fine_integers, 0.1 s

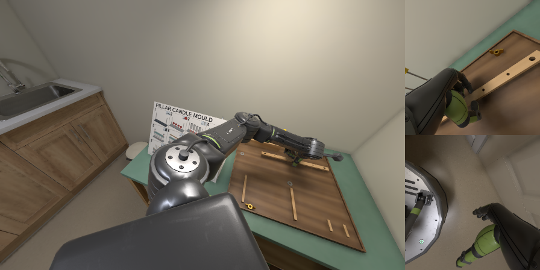R 123 -333 437, -71 23 -67, 61 -28 -74, 96, tips 15 -12 123, 21 106 124, 4 106 125, -13 107 122, -28 104 102. L 629 364 843, 1 0 -100, -60 -80 -1, 9, tips 17 -27 107, 19 -58 108, 6 -45 63, -10 -43 56, -22 -42 51. Base. Head 73 42. Camera 47 80 1426, 22 71 -67, 96 -29 0
12310,-33275,43678,-19925,-13406,6622,9600,1495,-1207,12305,2110,10568,12423,396,10635,12531,-1254,10672,12161,-2814,10438,10221,62919,36389,84329,-29771,9910,-128,949,1711,-2689,10685,1862,-5784,10804,640,-4492,6266,-1007,-4263,5593,-2200,-4219,5072,0,0,0,12727,7303

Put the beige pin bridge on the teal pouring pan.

12318,-33270,43690,-19933,-13403,6632,9600,1492,-1200,12307,2112,10562,12425,393,10631,12533,-1256,10666,12164,-2815,10434,10224,62932,36437,85074,-29778,9906,-103,0,1685,-2976,10469,1941,-5160,10459,641,-4494,6257,-1055,-4217,5656,-2164,-4219,5059,-15,-3,1,12721,7302
